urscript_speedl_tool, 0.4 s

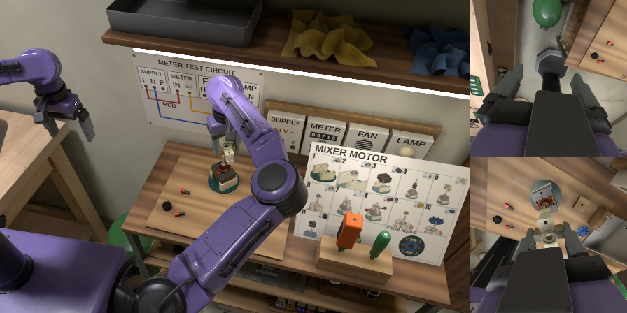R -23 747 705, 0 100 -1, 94 0 34, 54. L -438 653 670, 0 100 0, 99 0 -16, 94. Base. Camera 947, 0 74 67, 100 0 0

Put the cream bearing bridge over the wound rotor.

speedl(in_tool([0.034, -0.005, 0.029, 0.01, 0.01, -0.29]), a=5) # right
rq_move(137) # right
speedl(in_tool([0.000, 0.000, 0.000, 0.00, 0.00, 0.00]), a=5) # left
rq_move(0) # left
set_base([0.000, 0.000, 0.000])
